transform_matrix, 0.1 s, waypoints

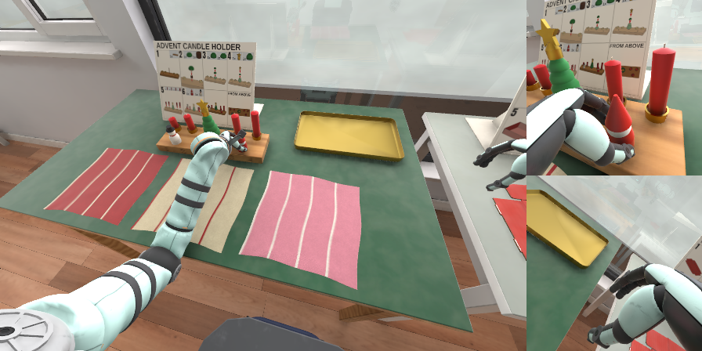R 564 -349 157, 1 18 -98, 100 -6 0, 54, tips 13 6 105, 18 73 106, 4 73 105. L 656 247 52, 49 -41 -77, -68 -73 -5, 29, tips 11 -17 104, 17 -58 105, 3 -59 105. Base. Head 15 38. Camera 200 21 503, 59 21 -78, 25 -97 -6
right matrix: 0.058 0.998 0.014 0.564 0.982 -0.060 0.178 -0.349 0.178 0.003 -0.984 0.157; gripper: 0.054; thumb: 0.013 0.006 0.105; index: 0.018 0.073 0.106; middle: 0.004 0.073 0.105
left matrix: 0.536 -0.685 0.494 0.656 -0.550 -0.727 -0.412 0.247 0.641 -0.051 -0.766 0.052; gripper: 0.029; thumb: 0.011 -0.017 0.104; index: 0.017 -0.058 0.105; middle: 0.003 -0.059 0.105
base: 0.000 0.000 0.000
head: 0.263 0.662

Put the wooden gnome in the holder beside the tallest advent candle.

right matrix: 0.056 0.998 0.015 0.564 0.981 -0.058 0.184 -0.348 0.184 0.004 -0.983 0.157; gripper: 0.055; thumb: 0.013 0.005 0.105
left matrix: 0.538 -0.678 0.501 0.656 -0.539 -0.733 -0.414 0.247 0.648 -0.047 -0.760 0.051; gripper: 0.015; thumb: 0.012 -0.031 0.101; index: 0.018 -0.049 0.103; middle: 0.004 -0.054 0.103
head: 0.265 0.662
